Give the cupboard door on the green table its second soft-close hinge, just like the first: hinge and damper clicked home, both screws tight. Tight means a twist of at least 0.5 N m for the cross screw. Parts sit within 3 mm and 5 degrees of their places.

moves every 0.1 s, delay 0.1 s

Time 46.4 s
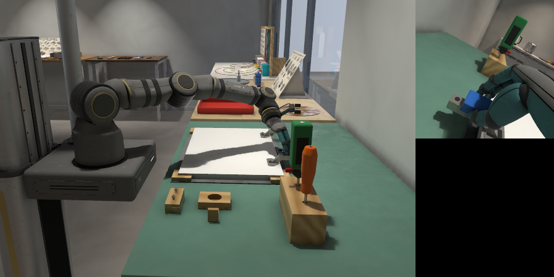C517 R564595512532589468485472405020t513520605i520552606m505554605e481547518

R499500492516500499500t502525492i498487495m500494497
R499501492517500499500t503527491i498486495m500493497
R499501493515500499500
R499501495511501499500
R499501497506501500500
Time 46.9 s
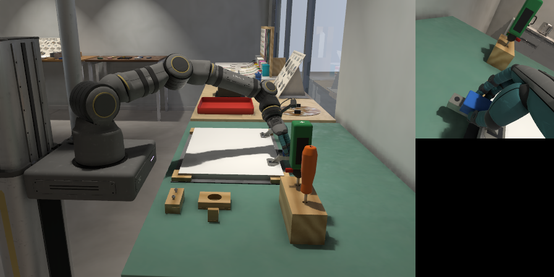C517 R564595511534594489485494401020t513520605i521551606m505553604e477532520

R500501499
R500502500
R500504500
R500506500
R500506499t502520495i497489496m500496499
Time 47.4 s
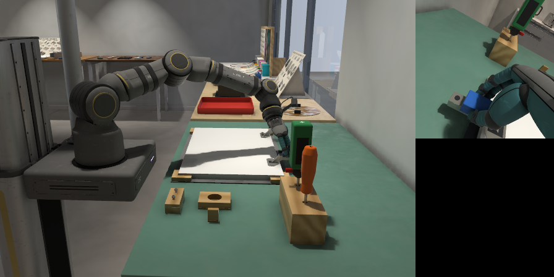C517 R564596511534594492484498401019t513520605i521551606m505553605e477532519

R500506499t502521493i497488495m500495498
Rt503524492i497487495m500494498
R500502499t503526491i498485494m499492497
R500500499
R500498499
R500497499
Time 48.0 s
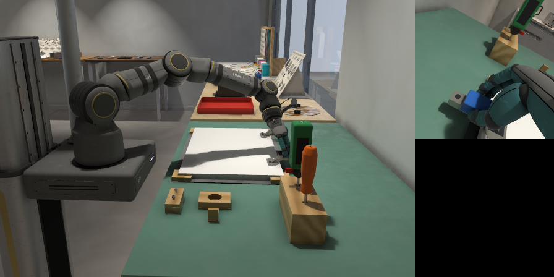C517 R564596511534594492484498401019t513521604i521552606m505554605e478533519

hold
hold
R500493499
R500489499
R500485500
R500487501498500500500t503519495i497488496m500495498
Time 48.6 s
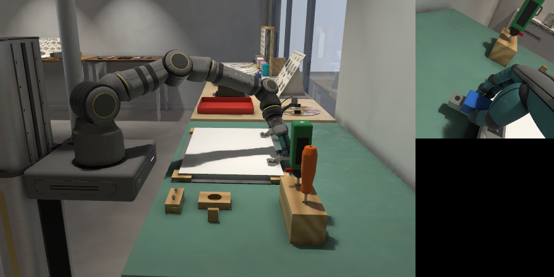C517 R564595511533594492484498401019t512521604i521552606m505554605e477532519

R501490503492500501500
R501492503486500501500
R501493504483500501500
R500493505483499501500t503520494
R499496503488500501500
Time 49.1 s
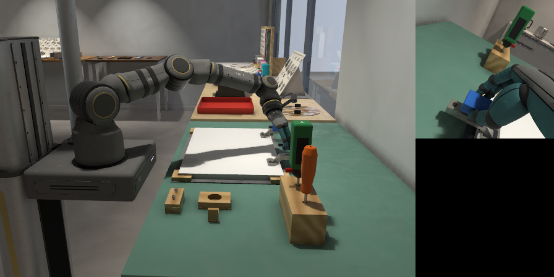C517 R564590512532592478484482403020t512521605i521552606m506554605e479540519

R499498501493500500500t503523493i497486495m499493497
Rt503519495i497488496m500495498
hold
hold
R501504500498500500500
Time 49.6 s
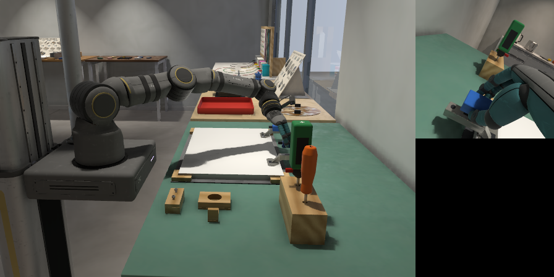C517 R564589513532590470484474405020t513521605i520552606m506554605e480543519

R500509500497501500500
R500512500497501501500
R500511499
R500509499499500500500
R500508499
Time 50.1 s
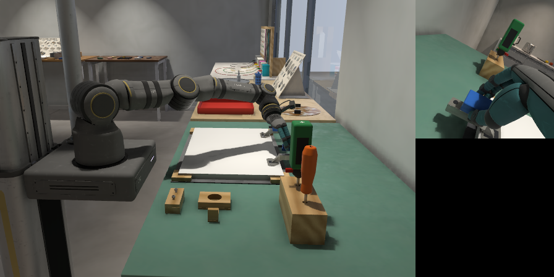C517 R564593513531589467484471406020t513521605i520552606m506554605e483551516

R500505498
R500503495
R499500494501500500500
R499499493503500500500
R499499493508500500500
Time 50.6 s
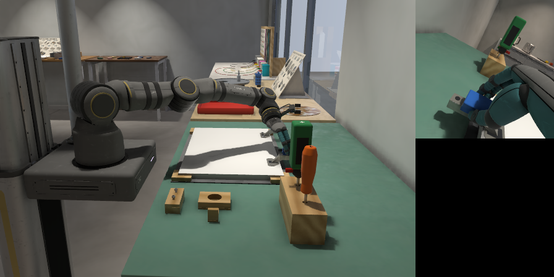C517 R564595512532589467484470406020t513521605i520552606m506554605e482550517

R499499492513501499500t503522493i498487495m499494497
R499500492516501499500t504525492i498486495m499493498
R499500492516501499500t504527490i498486494m499493497
R499501493514500499500
R499501495511500499500t504527491
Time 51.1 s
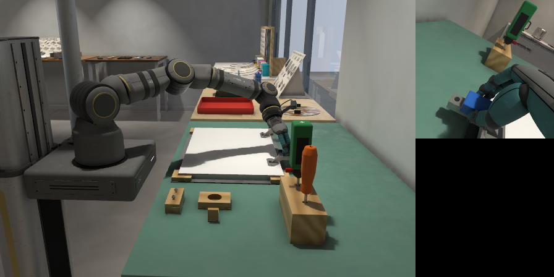C517 R564595511533593483483487402020t512520605i519551606m505553605e479537520

R499500497507500500500
R499500499
R500502500
R500504500
R500506500
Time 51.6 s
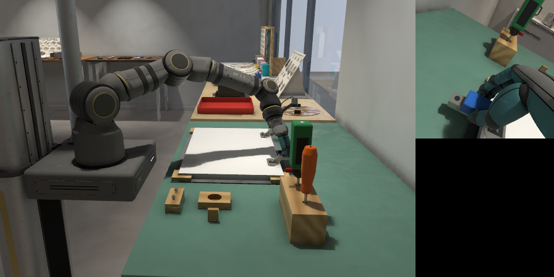C517 R564596511533594492484498401019t512520605i520552606m505553605e478533519

R500507499t503520494i499489496m500496498
R500507499t503521493i498488495m500495498
R500505499t503524492i498486495m500493498
R500502499t503526491i497485494m500492497
R500499499
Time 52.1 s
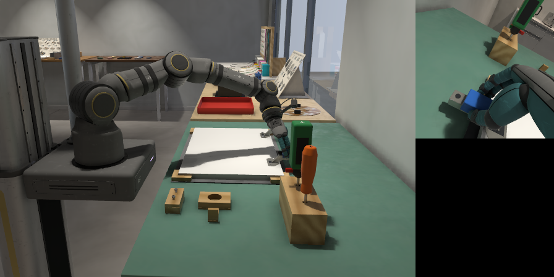C517 R564597511533594492484498401019t513521604i520552605m506554605e478533519

R500498499m499492497
R500497499
hold
Rt502519495i499488496m500495498
Rt503519494i499487496m500494498
Rt503522493i498486495m500493497
Rt503524492i498485495m499492497
Rt503525491i497484494m499491496
R500495499
R500491499
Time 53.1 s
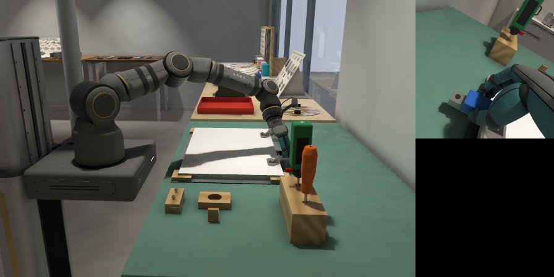C517 R564596511533594492483498401020t513521604i520552606m505554605e478533519

R500487499
R499487501499500500500t503522493i499486495m500493498
R500489502495500500500t503518495i499488496m500495498
R500491504489500500500
R500492504484500501500
